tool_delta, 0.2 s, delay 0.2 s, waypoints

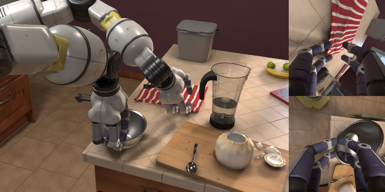R -94 739 1014, 5 98 20, 24 -21 95, 0, tips 30 -10 231, 29 14 232, -29 15 233, -29 -8 231. L 189 755 1366, 39 67 63, 7 -71 70, 38, tips 29 32 235, 29 -31 234, -29 -31 235, -29 31 234. Camera 816, 1 48 88, 100 -2 0

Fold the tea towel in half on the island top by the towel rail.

R500500500500500500500t499519490i502464479m502466482r502533481 L500500500500501500511t500505500i500493501m500493499r500507501
